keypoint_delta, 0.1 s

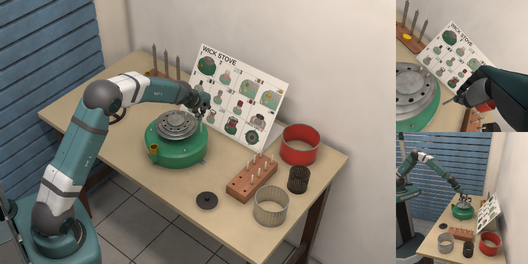R 10 1204 1312, 4 100 5, 61 -6 79, 0, tips 15 38 125, 16 55 126, 6 44 67. Base. Camera 1427, 0 70 71, 100 0 0

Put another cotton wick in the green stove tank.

R459482539499499500497499502t501505499i501495498m500499500
